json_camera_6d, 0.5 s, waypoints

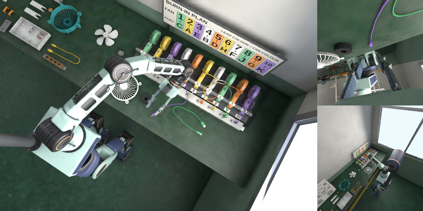R -27 14 1182, -57 70 44, 71 68 -16, 49. Base. Camera 1232, -1 -20 -98
{"arm": {"position": [-0.027, 0.014, 1.182], "rotation": [0.407, -0.223, 0.886, 0.714, 0.683, -0.156], "gripper": 0.049}, "base": [0.000, 0.000, 0.000]}

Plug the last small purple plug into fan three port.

{"arm": {"position": [-0.015, 0.035, 1.221], "rotation": [0.450, -0.176, 0.875, 0.630, 0.757, -0.172], "gripper": 0.030}, "base": [0.000, 0.000, 0.000]}
